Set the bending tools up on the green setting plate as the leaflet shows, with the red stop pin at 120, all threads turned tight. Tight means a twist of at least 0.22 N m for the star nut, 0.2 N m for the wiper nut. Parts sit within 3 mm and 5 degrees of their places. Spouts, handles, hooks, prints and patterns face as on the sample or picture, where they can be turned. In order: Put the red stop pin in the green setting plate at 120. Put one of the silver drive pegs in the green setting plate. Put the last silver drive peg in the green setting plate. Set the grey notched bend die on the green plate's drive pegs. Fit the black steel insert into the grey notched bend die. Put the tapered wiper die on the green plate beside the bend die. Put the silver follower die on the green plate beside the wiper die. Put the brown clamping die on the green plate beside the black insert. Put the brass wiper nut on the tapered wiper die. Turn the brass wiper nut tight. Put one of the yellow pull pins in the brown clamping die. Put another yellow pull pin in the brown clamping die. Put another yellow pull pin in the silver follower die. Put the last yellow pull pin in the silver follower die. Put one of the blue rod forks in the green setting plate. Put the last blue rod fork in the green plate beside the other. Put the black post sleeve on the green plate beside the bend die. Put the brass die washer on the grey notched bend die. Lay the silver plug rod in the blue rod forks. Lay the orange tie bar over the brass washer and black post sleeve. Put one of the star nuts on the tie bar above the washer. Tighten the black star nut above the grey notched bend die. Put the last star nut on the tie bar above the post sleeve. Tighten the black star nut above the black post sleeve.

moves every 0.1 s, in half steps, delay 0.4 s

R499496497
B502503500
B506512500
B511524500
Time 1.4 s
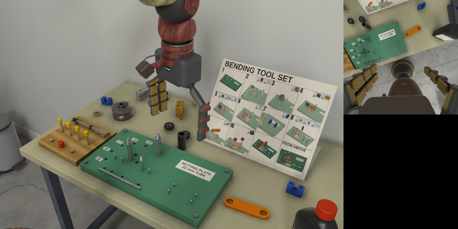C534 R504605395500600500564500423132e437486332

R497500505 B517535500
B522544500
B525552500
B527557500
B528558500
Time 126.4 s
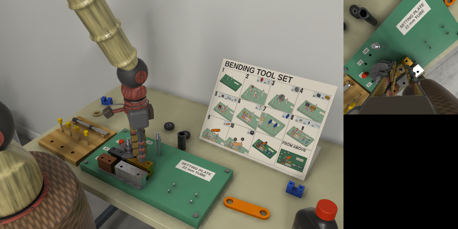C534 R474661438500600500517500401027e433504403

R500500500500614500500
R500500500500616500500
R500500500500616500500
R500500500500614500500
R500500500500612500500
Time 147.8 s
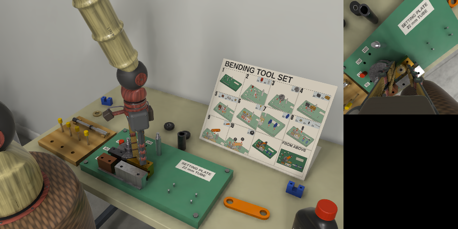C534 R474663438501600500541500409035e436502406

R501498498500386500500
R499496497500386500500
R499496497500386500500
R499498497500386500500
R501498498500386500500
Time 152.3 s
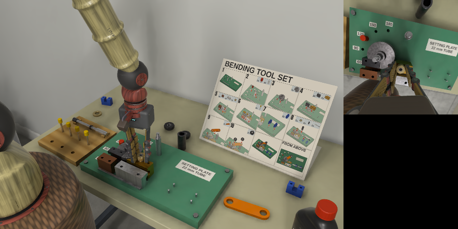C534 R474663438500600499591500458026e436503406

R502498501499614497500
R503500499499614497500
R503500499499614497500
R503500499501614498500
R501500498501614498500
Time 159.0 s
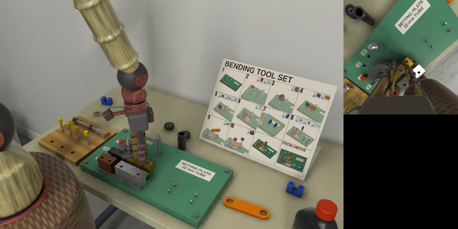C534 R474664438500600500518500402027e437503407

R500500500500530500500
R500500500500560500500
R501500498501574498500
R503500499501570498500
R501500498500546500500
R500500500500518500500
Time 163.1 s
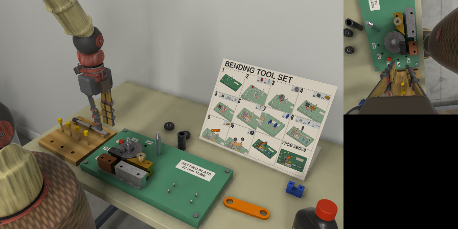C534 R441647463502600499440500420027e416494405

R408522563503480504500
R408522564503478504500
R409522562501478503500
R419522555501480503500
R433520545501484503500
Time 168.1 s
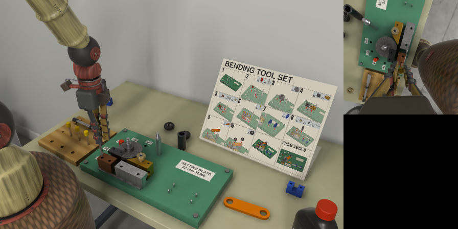C534 R444647443501600500474500403014e412493392

R499500497
R497502496
R497502496
R497502496
R499504497
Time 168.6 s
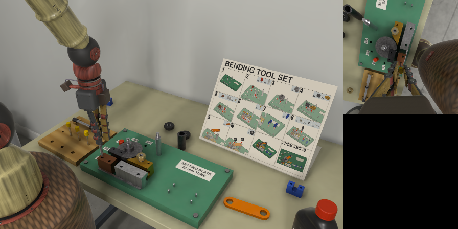C534 R444648442501600500474500403014e412493392

R499506497
R502506496
R502508496
R499510497
R499512497
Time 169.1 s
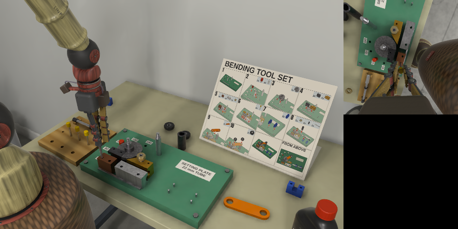C534 R443649442501600500474500403014e413493393

R503516495
R505520494
R504526493
R503526495
R499520497
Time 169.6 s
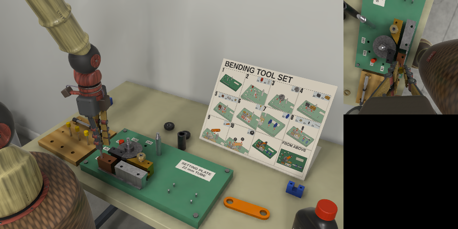C534 R443653442501600500474500403014e414495396

R499512497
R497508496
R497506496
R499506497
R499508497
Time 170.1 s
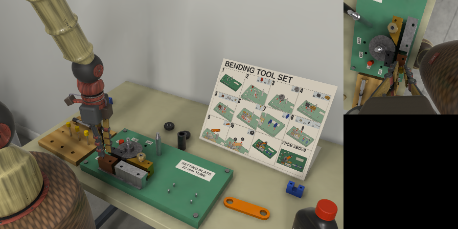C534 R444659442501600500474500403014e418498401

R499510497
R499508497
R499506497
R499504497
hold
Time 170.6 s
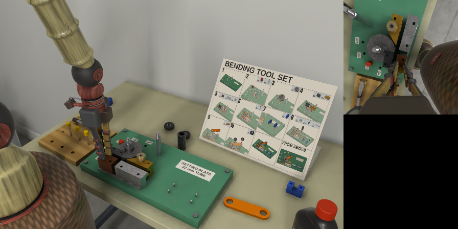C534 R444662442501600500474500403014e419499403

hold
R500500496500500500510
hold
hold
hold
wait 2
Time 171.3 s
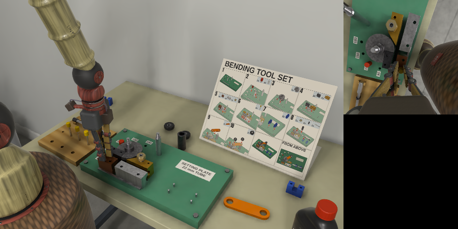C534 R444664442501600500474500403014e420500405

hold
hold
R501486498
R498472499502500501504
R489458508
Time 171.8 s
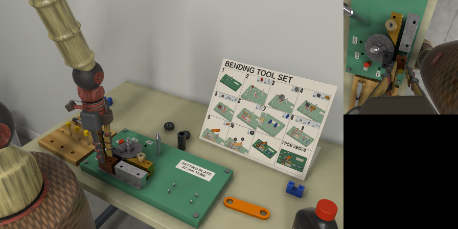C534 R444664441501600500474500403023e420500405

R478452522
R459464547
R443482565
R434496579
R428498585499500502500
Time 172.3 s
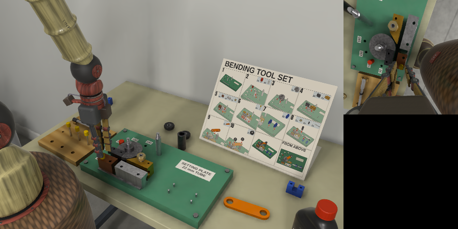C534 R442657444501600500474501403028e416497400

R425498588
R425498588
R426500586
R427500584
R432502578
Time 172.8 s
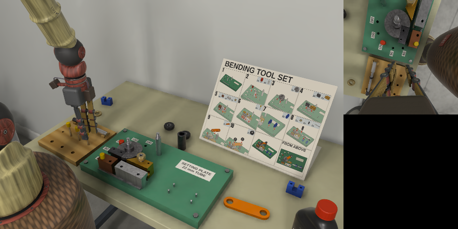C534 R427655463501600499474499403028e412498408

R442504567
R463506542
R481508520
R495504506
R498500499
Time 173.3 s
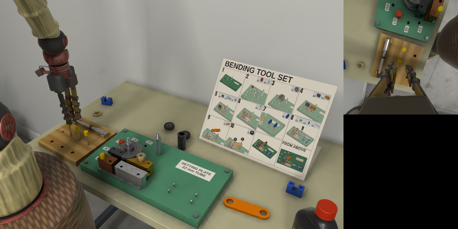C534 R408655485501600499474499403028e405502422

R499498497502502501500
hold
hold
R501504498
R499512497
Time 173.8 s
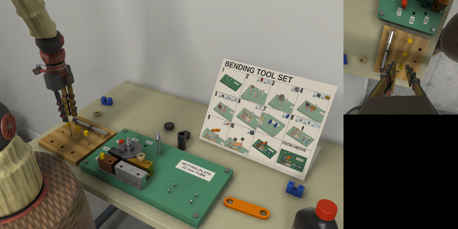C534 R404657490500600500474500404028e403504427

R500526496
R499534497500500500472
R499530497
R499518497
R500506496
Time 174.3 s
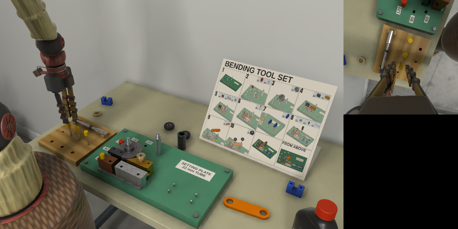C534 R404659490500600500473500404028e403505428

hold
hold
hold
hold
hold
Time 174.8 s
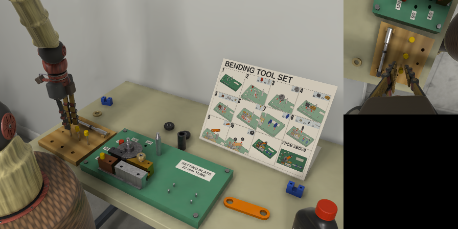C534 R404666490500600500473500404020e403509433

hold
R501490498
R501482498
R499464497
R499450497
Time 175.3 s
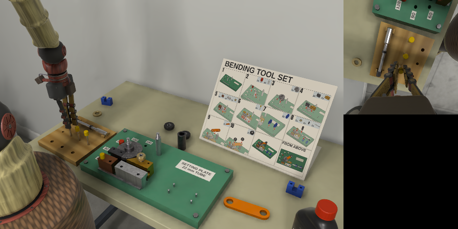C534 R404666490500600500473500404014e403509433

R498438499
R502434496
R512432486
R524434474
R543442450
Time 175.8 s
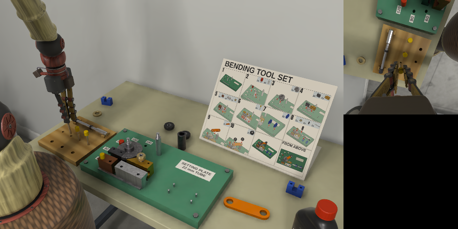C534 R404658490500600500473500404013e403506428

R559454431
R571472417
R576486415
R577494413
R577498413
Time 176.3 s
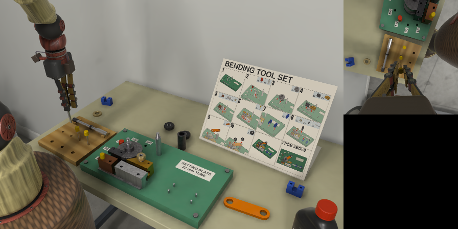C534 R411642483500600500473500404013e405497414

R578498411
R578498411
R577498413
R572504418
R559520431
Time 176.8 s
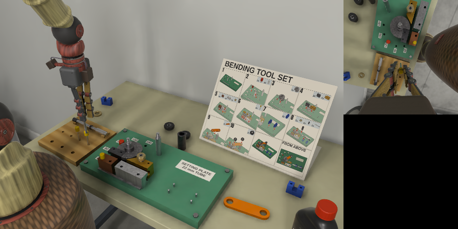C534 R430640460499600500473500404013e409492397

R545534446
R527536469
R512528486
hold
R497502496
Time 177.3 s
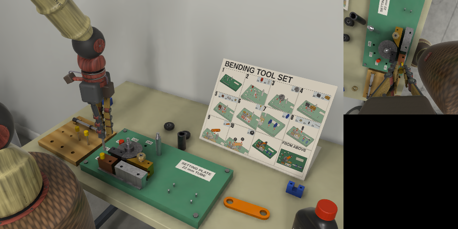C534 R448642440499600500473500404013e410491388

hold
hold
R502500496
R502502496
R502502496
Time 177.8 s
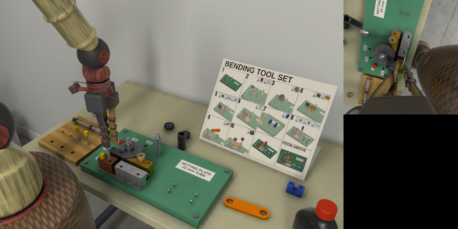C534 R450647438500600499473500404013e414493391

R500502496
R500504496
R499506497
R499506497
R499506497
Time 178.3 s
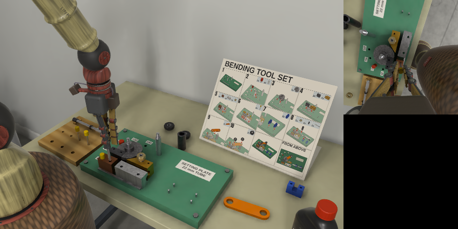C534 R451648437500600499473500404013e414493392

R499508497
R499510497
R499514497
R499518497
R500524496
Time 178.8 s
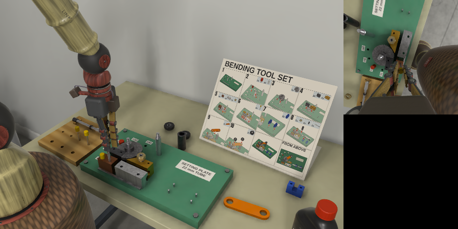C534 R451651437500600499473500404013e415494393

R500526496
R499524497
R499516497
R499510497
R500506496
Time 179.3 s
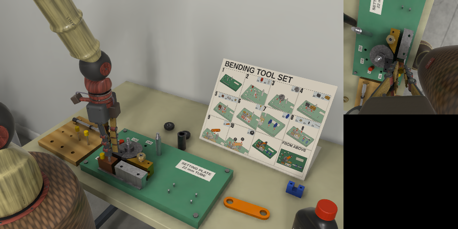C534 R451656437500600500473500404013e418496397

R500506496
R499508497
R499510497
R499510497
R500506496
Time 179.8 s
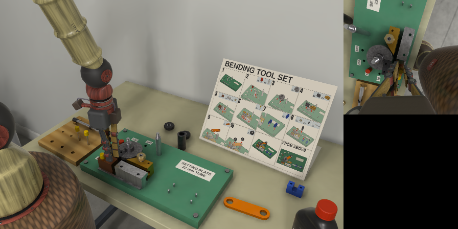C534 R451661437500600500473500404013e422499401

R500504496
hold
hold
R499500497500500500510
hold
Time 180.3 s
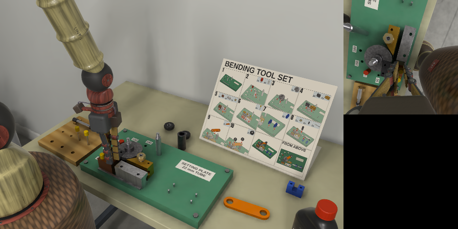C534 R451664437500600500473500404013e423500403

hold
hold
hold
hold
hold
hold
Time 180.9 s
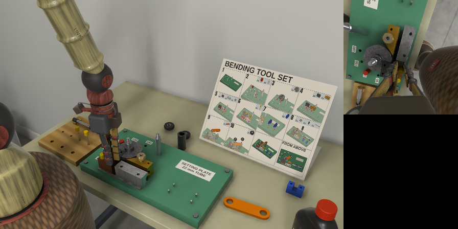C534 R451664437500600500473500404020e423500403

R499486497
R498472499500498500504
R492456507500490500500
R480450521500480500500
R462462544500462500500
R446478563500446500500
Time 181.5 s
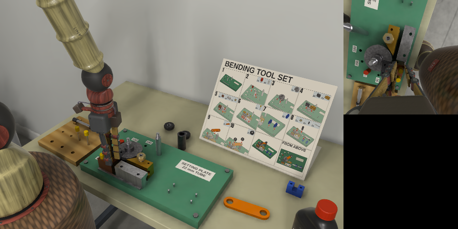C534 R451662437500600500473500404024e423500403

R436492578499434502500
R430498586501428503500
R428500587501426503500
R427498584501426503500
R427498584501424503500
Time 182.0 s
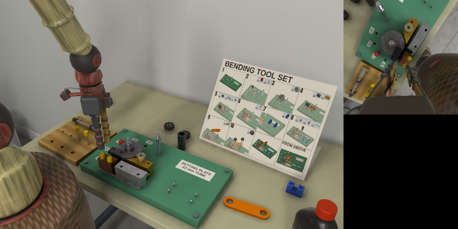C534 R442654448501600499505499400027e416496400

R429500583503426504500
R437504576503434504500
R447508565503444504500
R463510542501462503500
R481510520501480503500
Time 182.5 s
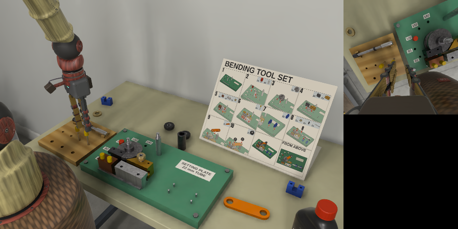C534 R423654472501600499567498426028e411499413

R494504504502492501500
hold
hold
hold
R500502500
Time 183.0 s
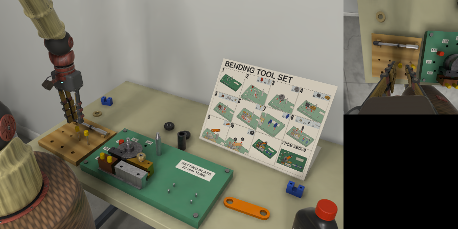C534 R413657484500600499589499454028e407503424

R500508500
R498516499
R498524499
R499528497
R499528497502500501472
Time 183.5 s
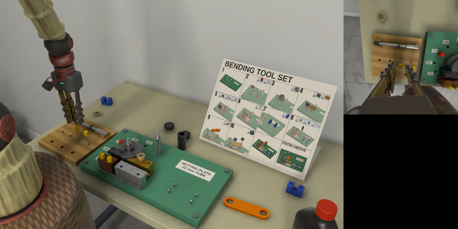C534 R413657485500600500589500454028e407503424

R500520496
R500510496500500500500
hold
hold
hold
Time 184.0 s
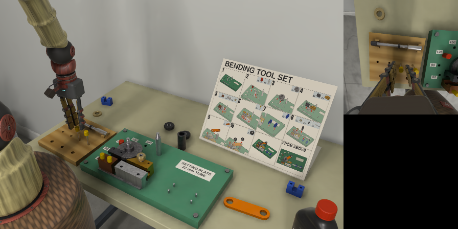C534 R413665485500600500589500454028e407507429

hold
hold
hold
hold
R501492498
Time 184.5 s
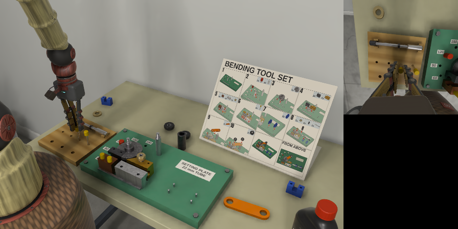C534 R413666485500600500589500454015e407508430

R501482498
R499464497
R499448497
R499440497
R502434496
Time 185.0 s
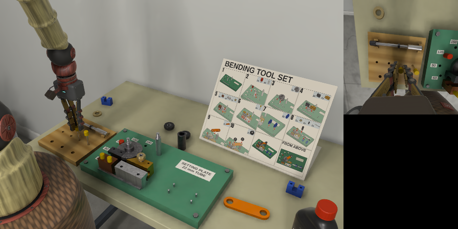C534 R413665485500600500589500454014e407508430

R511432487
R522434473
R543442450
R562454430
R572470420
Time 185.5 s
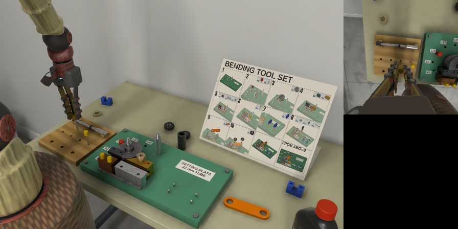C534 R414649484500600500589500455014e407499418

R576486415
R577494413
R577498413
R577498413
R578498411
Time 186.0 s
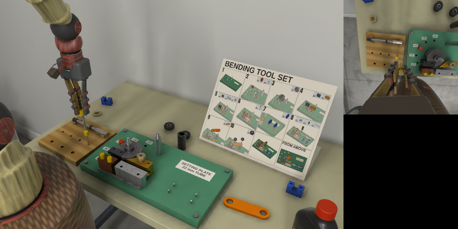C534 R429639467499600501589501454014e410492400

R577498413
R574504419
R561520432
R546534449
R526536470
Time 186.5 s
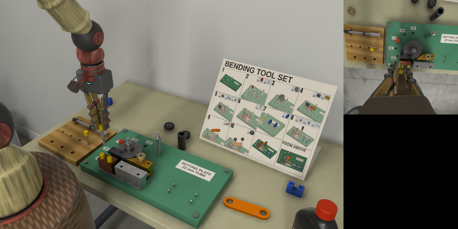C534 R447639446499600501589501454014e411491390

R510528485
R501514494
hold
R499498497
hold
